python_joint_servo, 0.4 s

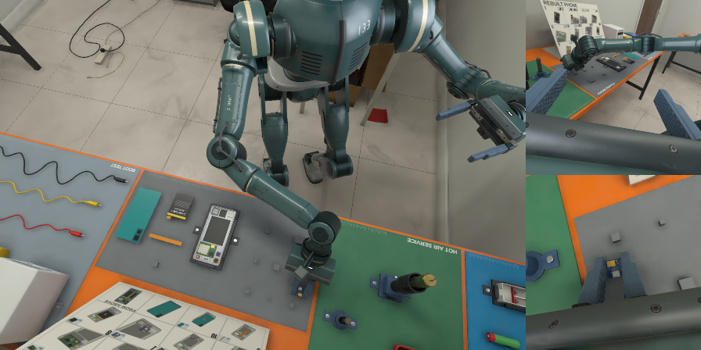R joints 69 21 -73 68 -150 81 78, 670 -200 17, 54 -33 -77, -52 -85 0, 20. L joints 27 47 1 108 -55 76 -49, 424 201 260, 13 -98 -12, -99 -13 -3, 110. Torso joints 292. Base. Camera 701 -282 797, -44 5 -90, 17 98 -2
right.servo_j([1.200, 0.375, -1.277, 1.191, -2.617, 1.413, 1.364])
right.gripper.move(0.020)
left.servo_j([0.463, 0.825, 0.021, 1.892, -0.952, 1.332, -0.855])
left.gripper.move(0.110)
torso.move(0.292)
base.move(0.000, 0.000, 0.000)

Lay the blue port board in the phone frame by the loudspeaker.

right.servo_j([1.214, 0.408, -1.264, 1.251, -2.600, 1.447, 1.357])
right.gripper.move(0.016)
